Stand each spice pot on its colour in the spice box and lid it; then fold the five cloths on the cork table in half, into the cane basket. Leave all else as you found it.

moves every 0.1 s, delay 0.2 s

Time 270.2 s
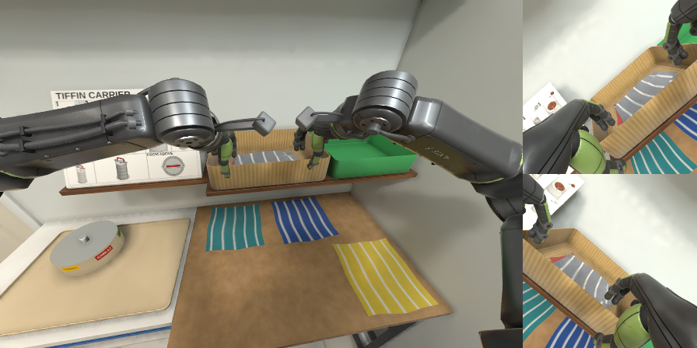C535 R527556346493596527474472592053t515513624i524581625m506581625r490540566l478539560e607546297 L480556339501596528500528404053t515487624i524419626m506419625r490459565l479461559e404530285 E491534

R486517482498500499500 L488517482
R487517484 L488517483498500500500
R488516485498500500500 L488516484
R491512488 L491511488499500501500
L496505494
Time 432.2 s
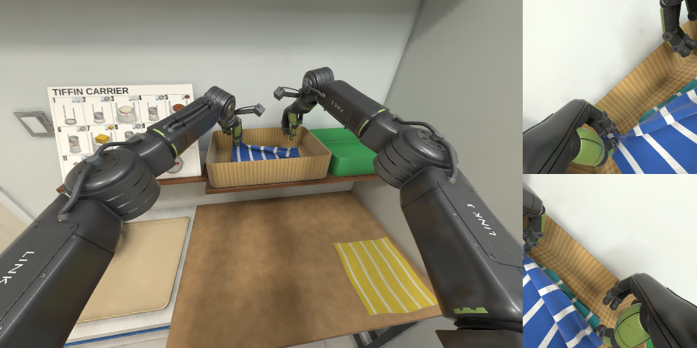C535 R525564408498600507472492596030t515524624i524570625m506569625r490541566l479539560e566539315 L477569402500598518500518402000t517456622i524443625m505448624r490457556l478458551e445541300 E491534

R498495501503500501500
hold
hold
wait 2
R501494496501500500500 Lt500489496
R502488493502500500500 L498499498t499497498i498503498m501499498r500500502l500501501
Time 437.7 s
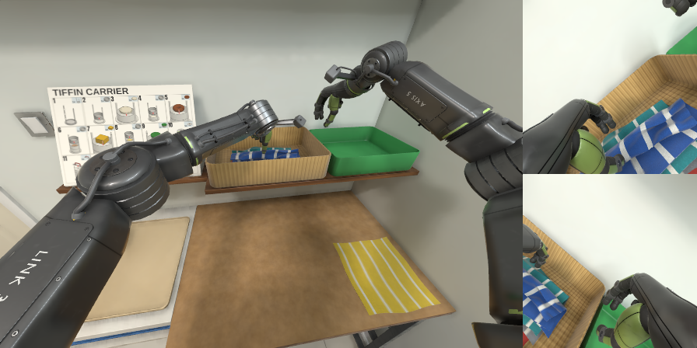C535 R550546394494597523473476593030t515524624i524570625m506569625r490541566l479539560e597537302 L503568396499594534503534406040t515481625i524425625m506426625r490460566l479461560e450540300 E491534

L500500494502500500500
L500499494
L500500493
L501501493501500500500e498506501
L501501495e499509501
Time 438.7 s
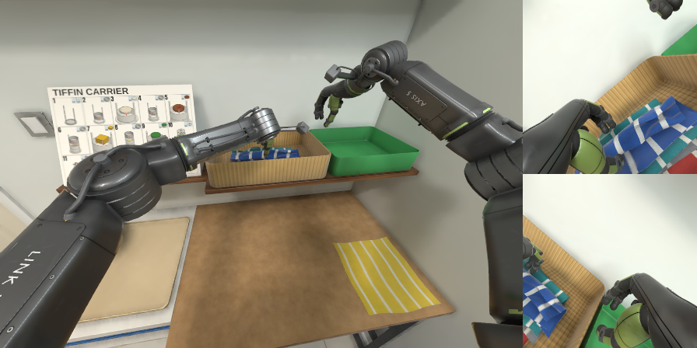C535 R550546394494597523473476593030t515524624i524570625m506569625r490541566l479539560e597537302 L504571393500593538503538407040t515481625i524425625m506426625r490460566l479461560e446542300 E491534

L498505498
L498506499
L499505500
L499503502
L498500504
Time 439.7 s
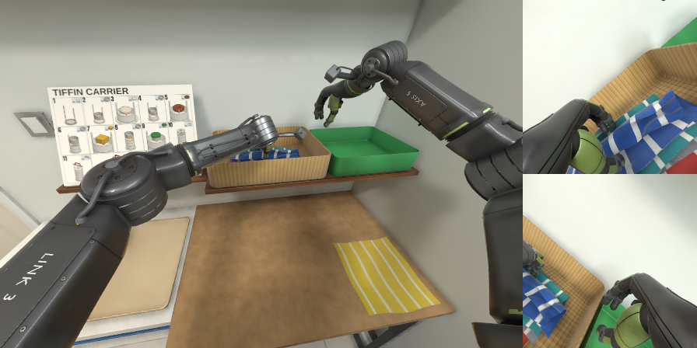C535 R550546394494597523473476593030t515524624i524570625m506569625r490541566l479539560e597537302 L504575396500593538503538407040t515481625i524425625m506426625r490460566l479461560e449545301 E491534

L498498504
L498498504
L498497503
L498496503
L498494502
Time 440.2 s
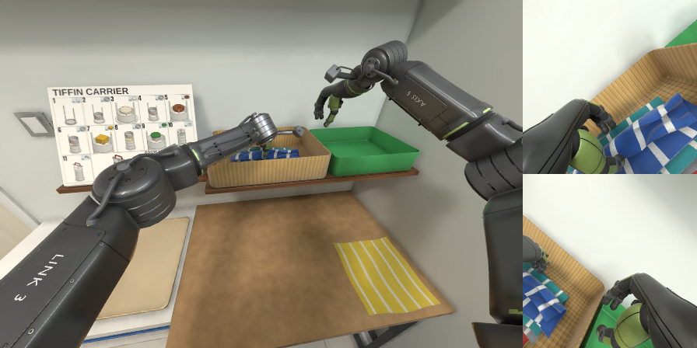C535 R550546394494597523473476593030t515524624i524570625m506569625r490541566l479539560e597537302 L503575400500593538503538407040t515481625i524425625m506426625r490460566l479461560e452546301 E491534

L499494501
L498494501
L498494501
L499494500
L499495500
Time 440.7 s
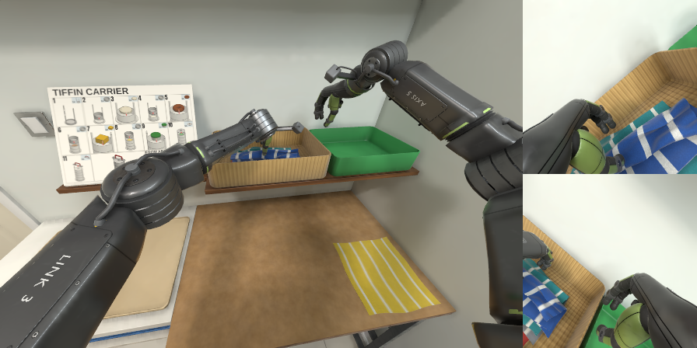C535 R550546394494597523473476593030t515524624i524570625m506569625r490541566l479539560e597537302 L503572402500593538503538407040t515481625i524425625m506426625r490460566l479461560e455545300 E491534

L498495500
L497496500
L498497499
hold
hold
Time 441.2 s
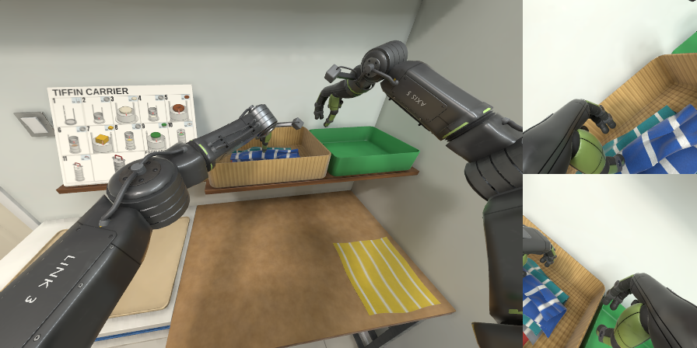C535 R550546394494597523473476593030t515524624i524570625m506569625r490541566l479539560e597537302 L503570403500593538503538407040t515481625i524425625m506426625r490460566l479461560e458545300 E491534

hold
L497495495
L494492492
L492492491
L490494492
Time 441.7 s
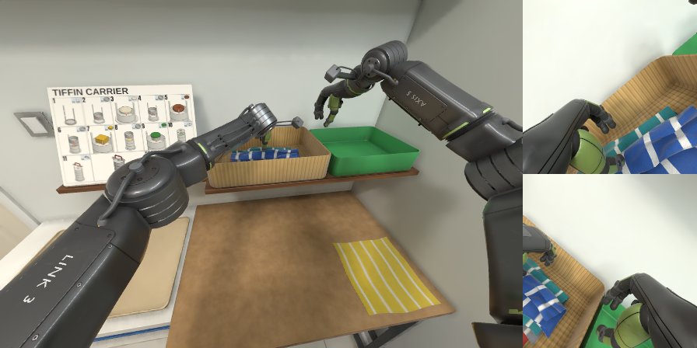C535 R550546394494597523473476593030t515524624i524570625m506569625r490541566l479539560e597537302 L502569402500593538503538408040t515481625i524425625m506426625r490460566l479461560e455544300 E491534

L488497492
L486499491e481496500
L484500491
L484500491
L484500491
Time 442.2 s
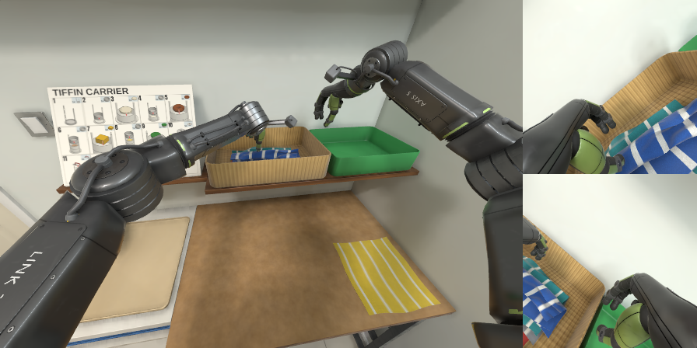C535 R550546394494597523473476593030t515524624i524570625m506569625r490541566l479539560e597537302 L496568399500592538503538408040t515481625i524425625m506426625r490460566l479461560e444541300 E491534

L484500491
L484500492
L485500492
L486500492
L487499493
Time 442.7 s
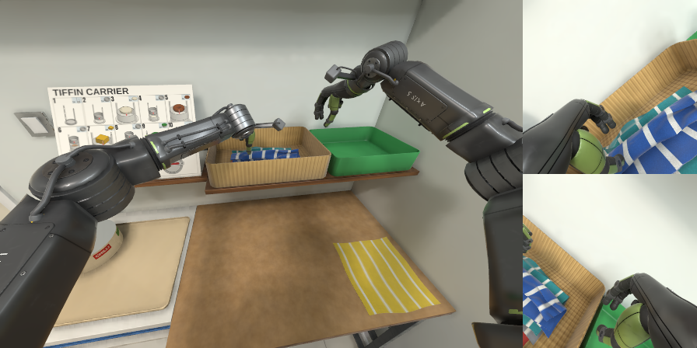C535 R550546394494597523473476593030t515524624i524570625m506569625r490541566l479539560e597537302 L488569395500592538503538408040t515481625i524425625m506426625r490460566l479461560e433541299 E491534

L489499493
L490500494
L493501496
L497502498
L499503498
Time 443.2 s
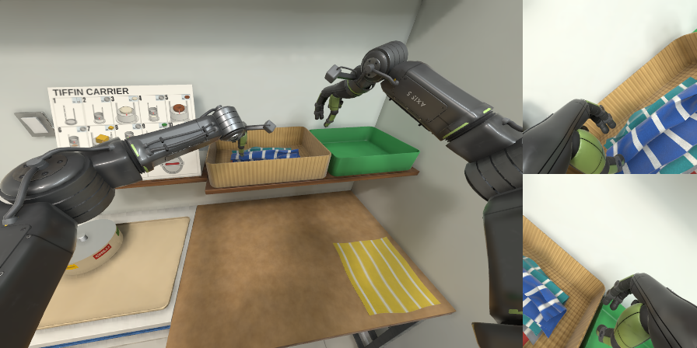C535 R550546394494597523473476593030t515524624i524570625m506569625r490541566l479539560e597538302 L483569393500593538503538408040t515481625i524425625m506426625r490460566l479461560e427542298 E491534

L499503498
L499503498
L499504498e502499500
L498504498e502500501
L498503498
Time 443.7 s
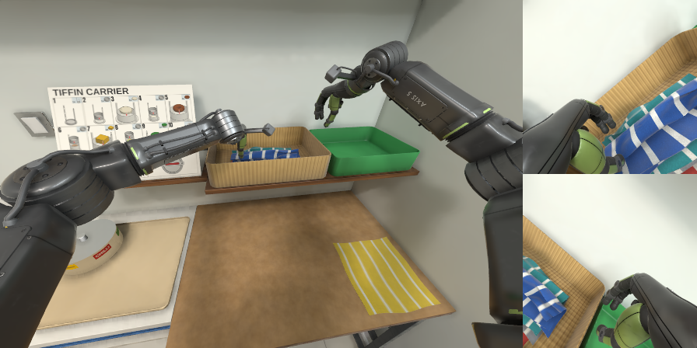C535 R550546394494597523473476593030t515524624i524570625m506569625r490541566l479539560e597537302 L483572392500593538503538407040t515481625i524425625m506426625r490460566l479461560e426542298 E491534

L499504498
L499505499
L499504499
L499504498
L499504498
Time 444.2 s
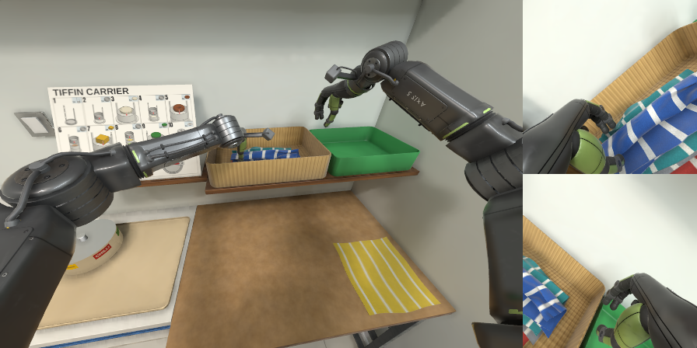C535 R550546394494597523473476593030t515524624i524570625m506569625r490541566l479539560e597537302 L482574393500593538503538407040t515481625i524425625m506426625r490460566l479461560e426543298 E491534

L498504499
L498502501
L498500503
L499499504
L498499505
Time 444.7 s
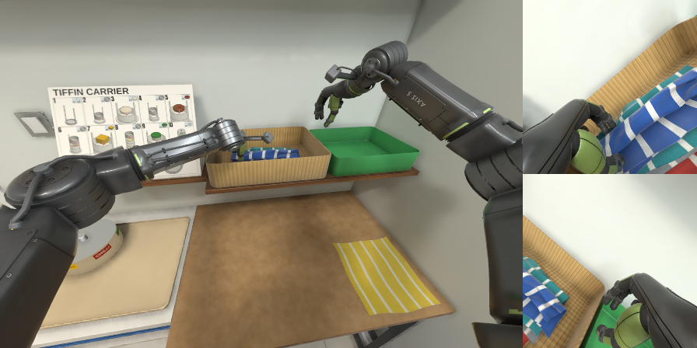C535 R550546394494597523473476593030t515524624i524570625m506569625r490541566l479539560e597537302 L482576394500593538503538407040t515481625i524425625m506426625r490460566l479461560e426545299 E491534

L498498505
L498498504
L498498504
L499499504
L498498504
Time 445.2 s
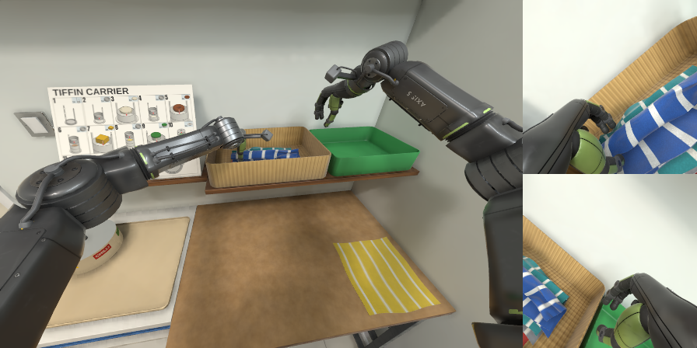C535 R550546394494597523473476593030t515524624i524570625m506569625r490541566l479539560e597537302 L482576397500593538503538407040t515481625i524425625m506426625r490460566l479461560e429545299 E491534

L498497503
L498495502
L499494501
L499494501
L499494500
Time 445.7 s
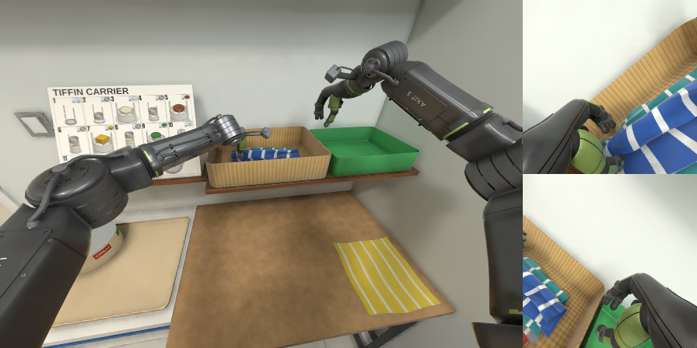C535 R550546394494597523473476593030t515524624i524570625m506569625r490541566l479539560e597537302 L481575399500593538503538407040t515481625i524425625m506426625r490460566l479461560e431545300 E491534

L499495500
L498495500
L498495500
L499495499
L499495499
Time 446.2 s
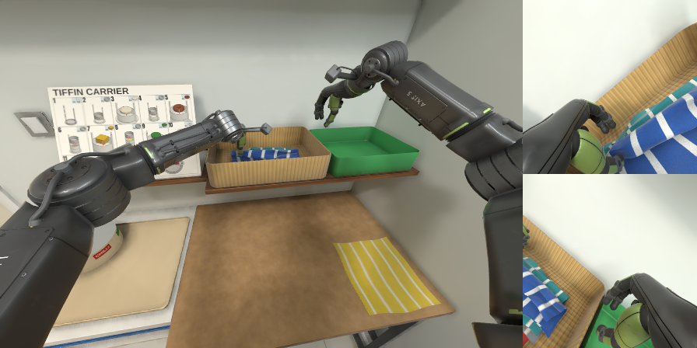C535 R550546394494597523473476593030t515524624i524570625m506569625r490541566l479539560e597537302 L481573400500593538503538407040t515481625i524425625m506426625r490460566l479461560e432545300 E491534

L498495500
hold
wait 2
L499498499t500499500i500501500
L499497500501500500500t500498500i500500501
L499497500t501494499i500502500m500502500r500500499l500499499
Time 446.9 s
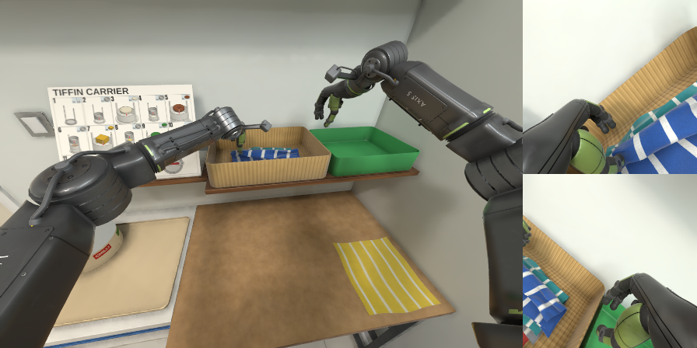C535 R550546394494597523473476593030t515524624i524570625m506569625r490541566l479539560e597537302 L481571401500593538503538407040t515481625i524425625m506426625r490460566l479461560e433544300 E491534

L499498500502500500500t500498500i500502500r499500500l500499500
L498498500t500495499i500503499m500502500
L498498501501499500500t500501500i500501500m500499500r500500501
L498497501501500500500t500496500i500502500m500502500r501500500l500500499
L499498501501500500500t500500501i500502500m500503500l500501500
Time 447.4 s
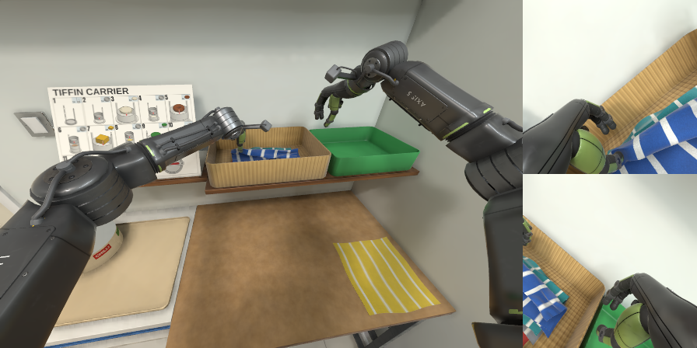C535 R550546394494597523473476593030t515524624i524570625m506569625r490541566l479539560e597537302 L481571402499592540503540408033t515476624i524428625m506428625r490460566l479461560e433544300 E491534

L498498502501500500500t500496500r500500499
L499498502t500499500i500503500m500503500r499500500
L498498502t500495499
L498499502t500499500i500503500m500503500
L498499502t500495499
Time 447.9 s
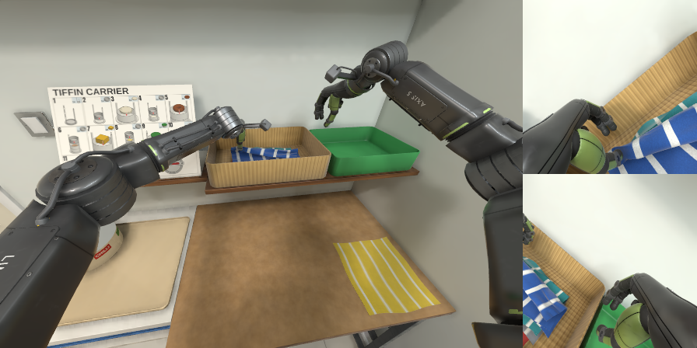C535 R550546394494597523473476593030t515524624i524570625m506569625r490541566l479539560e597537302 L480570405499591541503541409027t515473624i524431625m506432625r490460566l479461560e435545300 E491534

L498499502t500500501i500503500m500503500
L498499502t500496499l500499499
L498499501t500500501i500502500m500502500l500499500
L498500501t500496499i500502500m500502500
L498500501t500502500i500499500m500499500
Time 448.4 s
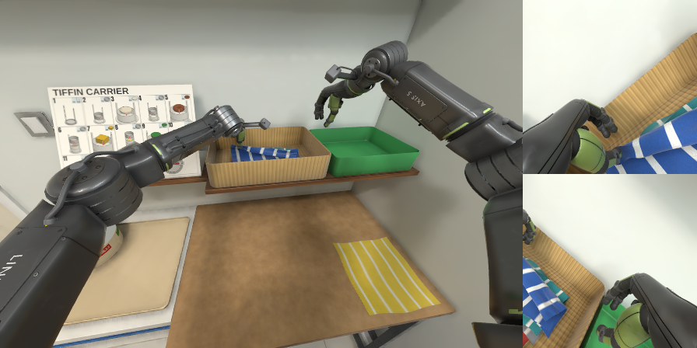C535 R550546394494597523473476593030t515524624i524570625m506569625r490541566l479539560e597537302 L480570407499591541503541409020t515470624i524435625m506435625r490460566l478461559e437545301 E491534

L499500501t500496499i500502500m500502500l501500500
L499499501t500502500i500499500m500499500
L499499501t500496499i500503499m500503499
L498499501t500500501i500502500m500502500
L498500500t500497500i500502500m500502500
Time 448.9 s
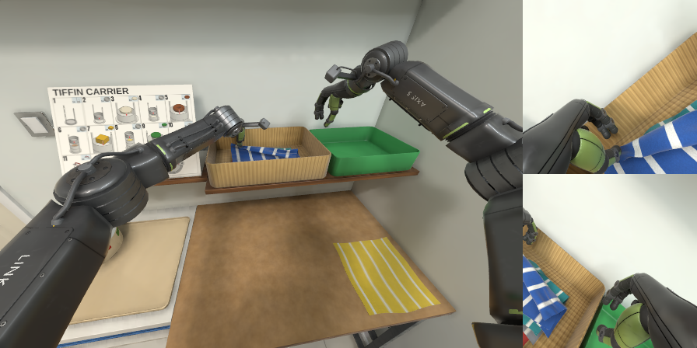C535 R550546394494597523473476593030t515524624i524570625m506569625r490541566l479539560e597537302 L480570408499591541503541409017t515469624i524436625m506436625r490460566l479460559e439546301 E491534

L499500500t501491498i499504499m500504499r500500497l500500498
Lt500498500i500501500m500501500r501500500l500501500
L499498498t499503501m500499501r500500501
Lm500498501l500500501
hold
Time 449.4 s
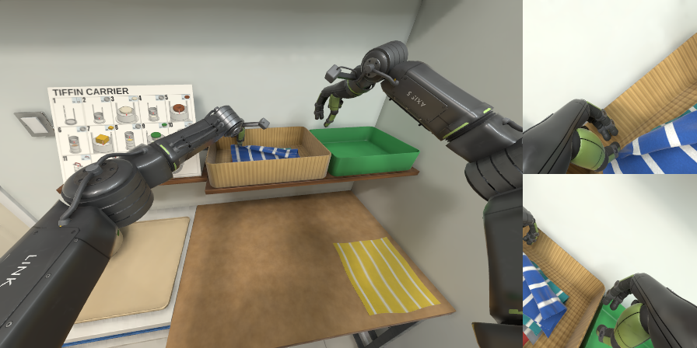C535 R550546394494597523473476593030t515524624i524570625m506569625r490541566l479539560e597537302 L480571410499591541503541409008t516463623i523439625m506440624r490460565l479461559e441546301 E491534

hold
Lt500501500
R497499498501500500500m500501500 L499499498500501500500
R493501498 L499499498500502500500
R491502498502500500500t500499500i500501500 L499499497500504500500
R489502498502500501500 L499499497500505500500
